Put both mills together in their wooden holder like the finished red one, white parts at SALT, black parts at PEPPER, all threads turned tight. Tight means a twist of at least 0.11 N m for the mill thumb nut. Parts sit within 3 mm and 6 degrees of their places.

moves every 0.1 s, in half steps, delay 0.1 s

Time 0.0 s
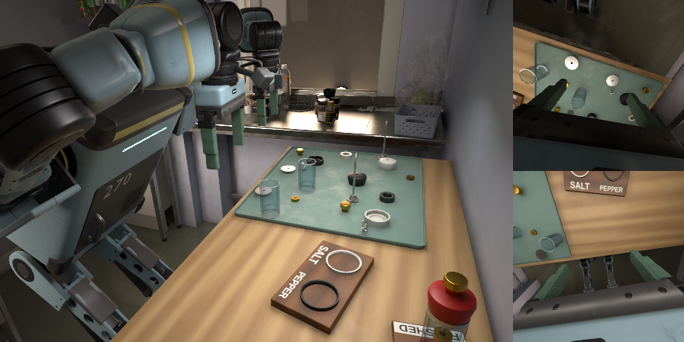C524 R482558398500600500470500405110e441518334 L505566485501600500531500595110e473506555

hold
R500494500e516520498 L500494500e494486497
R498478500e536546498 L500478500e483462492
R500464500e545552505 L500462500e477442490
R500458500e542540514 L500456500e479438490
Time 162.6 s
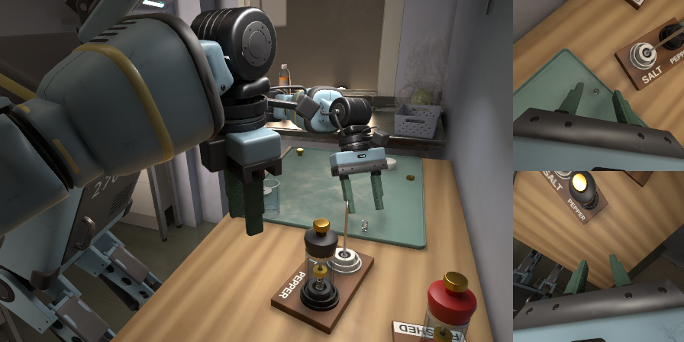C524 R492562346500600500549500413039e437530297 L554599411509586450401501483052e504560500

L500534500
L502540500
L502536500
L500522500
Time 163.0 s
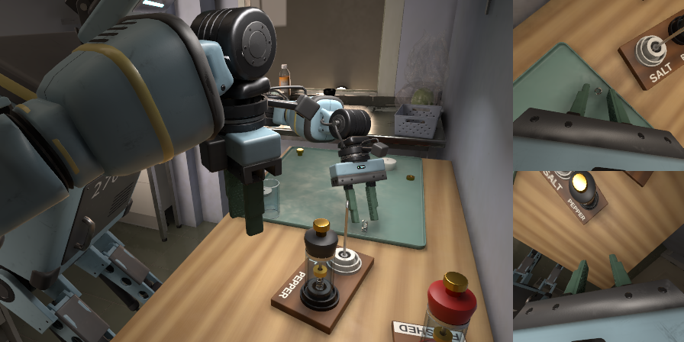C524 R492562346500600500549500413039e437530297 L554606411509586450401501484032e503563500

L498510500
hold
hold
L500500498500500500476
hold
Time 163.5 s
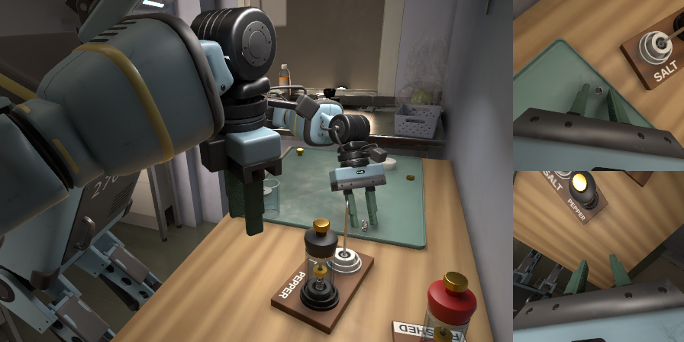C524 R492562346500600500549500413039e437530297 L554608411509586450401501484032e503565500

L500500500
hold
L500498500
L500486500
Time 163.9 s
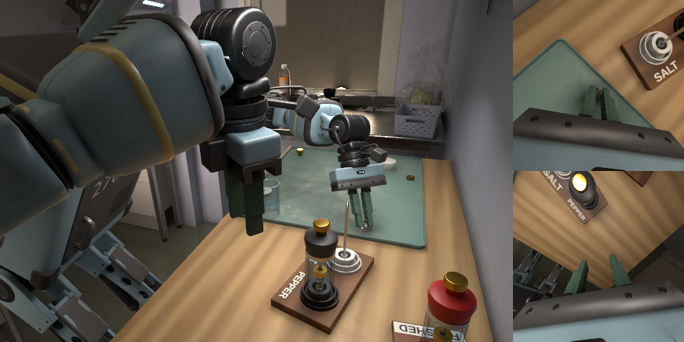C524 R492562346500600500549500413039e437530297 L554608411509586450401501484011e503565500

L500472500
L500454500
L498442498
L491438487500496500500
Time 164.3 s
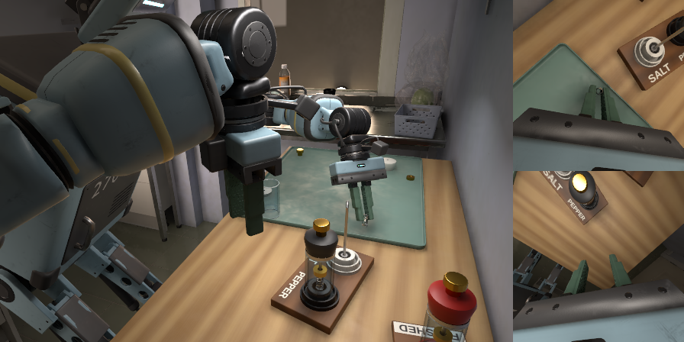C524 R492562346500600500549500413039e437530297 L554603411509586450401501484011e503562500

L477438472500490502500
L460430450500482500500
L449420437502478500500
L442420430500476500500
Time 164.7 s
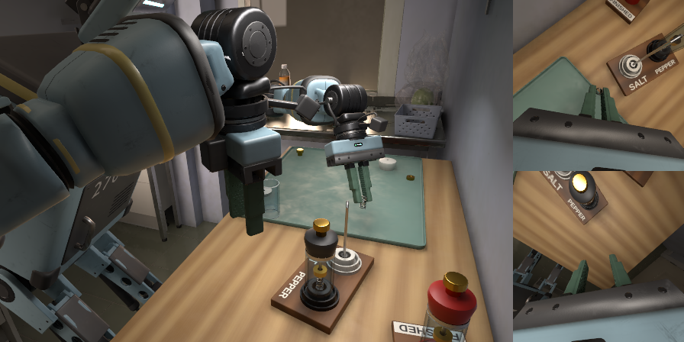C524 R493562346500600500549500413039e437530297 L549589405513586451403501476011e505555498

L442424432500474500500
L451436439500478500500
L460448450500482500500
L472466467500488500500
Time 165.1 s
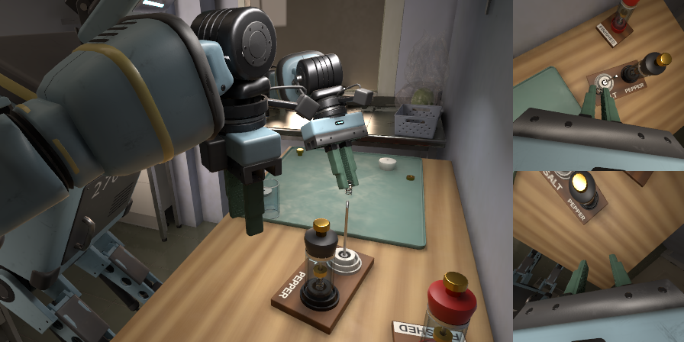C524 R492562346500600500549500413039e437530297 L537572390521586454409501460011e505545488

L482480480500492500500
L493492491
hold
hold
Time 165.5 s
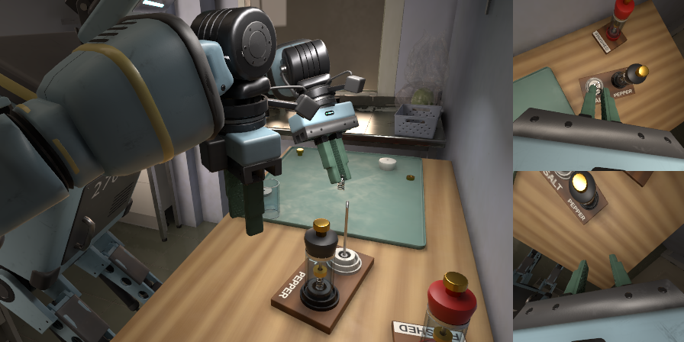C524 R492562346500600500549500413039e437530297 L533567385524586456412501453011e505541482

hold
L505502491
L508506483
L510512479
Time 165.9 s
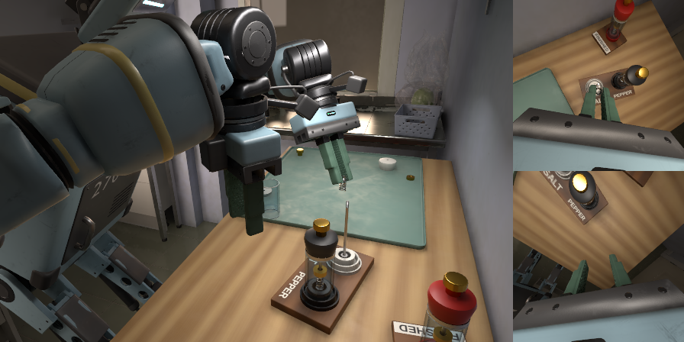C524 R492562346500600500549500413039e437530297 L534568384524586456412501453011e505541482

L508514483
L505516491
L502522496
L500532500
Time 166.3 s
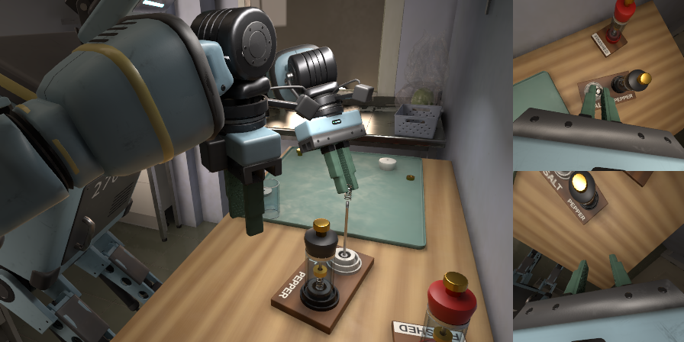C524 R492562346500600500549500413039e437530297 L535571381524586456411501454011e504542478

L500542500
L500556500
L500570500e501530508
L500576500
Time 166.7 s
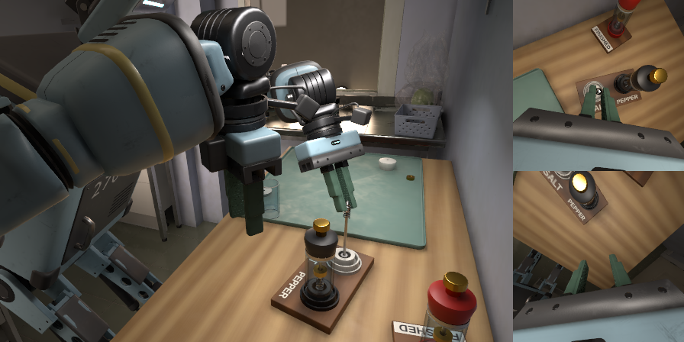C524 R492562346500600500549500413039e437530297 L535581381524586456411501454011e505547479

L500574500
L500564500
L500548500
L500532500
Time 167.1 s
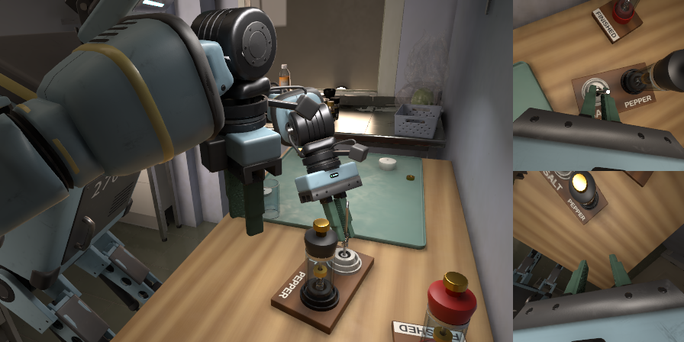C524 R492562346500600500549500413039e437530297 L535596381524586456411501454011e504554480

L500522502
hold
L500502500
hold
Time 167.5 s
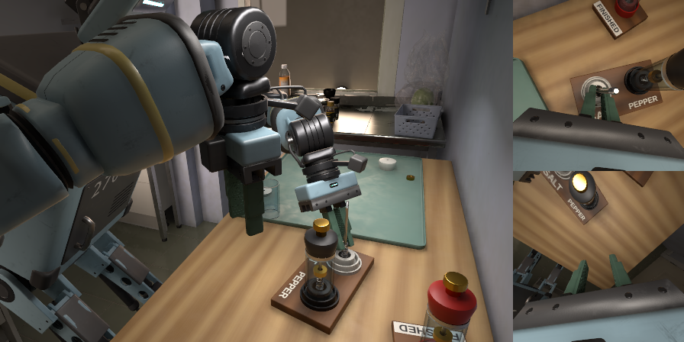C524 R492562346500600500549500413039e437530297 L535600381524586456411501454011e504557480

hold
L500502500500500500531
hold
hold
hold
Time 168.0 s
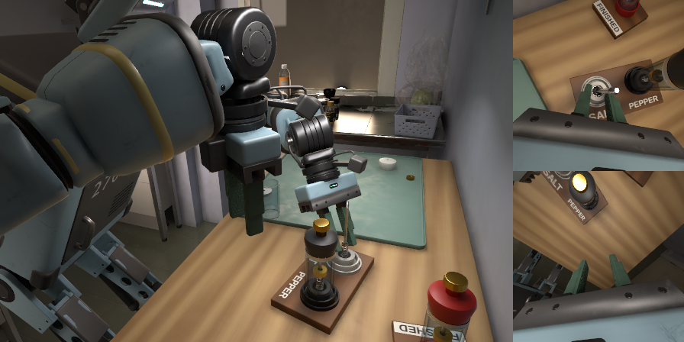C524 R492562346500600500549500413039e437530297 L535600381524586456411501454032e504557481

hold
hold
L498492500
L498478504
L492464519
